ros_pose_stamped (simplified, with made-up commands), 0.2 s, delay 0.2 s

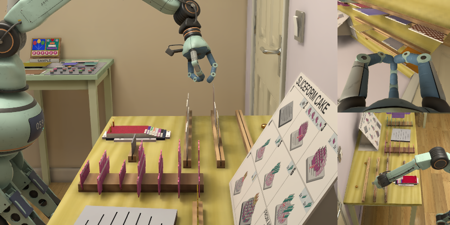R 636 -66 146, 22 -55 -81, 36 81 -46, 8, tips 0 -9 133, 8 4 133, -15 9 147. Base. Camera 602 -1570 463, -5 96 -27, 100 5 -2
pose: {position: {x: 0.6356, y: -0.0659, z: 0.1463}, orientation: {x: 0.146, y: 0.939, z: -0.269, w: 0.157}}
gripper: {position: 0.0077}
thumb: {thumb_x: 0.0000, thumb_y: -0.0092, thumb_z: 0.1329}
index: {index_x: 0.0083, index_y: 0.0043, index_z: 0.1325}
middle: {middle_x: -0.0147, middle_y: 0.0086, middle_z: 0.1467}
base: {forward: 0.0000, left: 0.0000, turn_left: 0.000}

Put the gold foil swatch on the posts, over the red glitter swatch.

pose: {position: {x: 0.6637, y: -0.0443, z: 0.1359}, orientation: {x: 0.178, y: 0.911, z: -0.225, w: 0.297}}
gripper: {position: 0.0078}
index: {index_x: 0.0081, index_y: 0.0043, index_z: 0.1325}
middle: {middle_x: -0.0145, middle_y: 0.0086, middle_z: 0.1468}
base: {forward: 0.0001, left: -0.0001, turn_left: 0.000}
